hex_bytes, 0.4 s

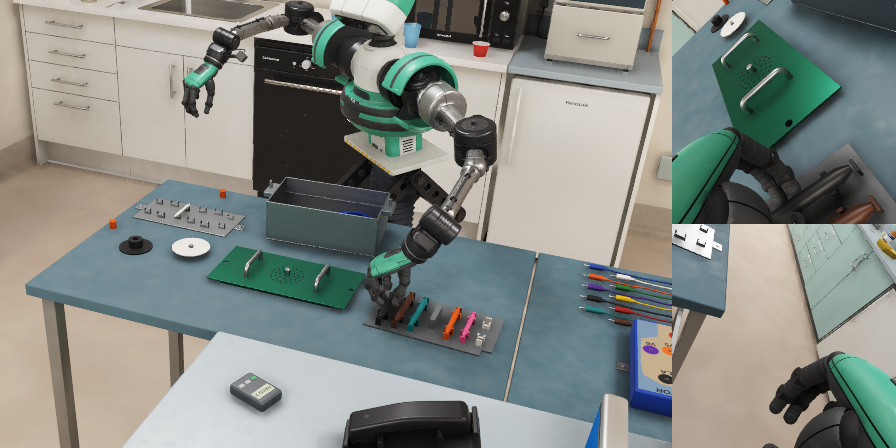R -351 778 2245, 1 100 0, -74 0 -67, 25, tips 15 27 125, 24 67 126, 6 66 125, -10 40 66, -21 39 60. L 161 869 1404, 7 100 -2, 92 -7 -39, 12, tips 15 -33 125, 24 -60 126, 7 -60 126, -10 -43 56, -22 -42 51. Base. Camera 1750, 3 45 89, 100 -6 0

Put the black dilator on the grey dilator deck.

800800800800800800BDD80080080080080080080080080080080080080080080082E7C769380D7F97FFCE27FC8378038007CE8028017CE8028028108167FB80D80D800800800
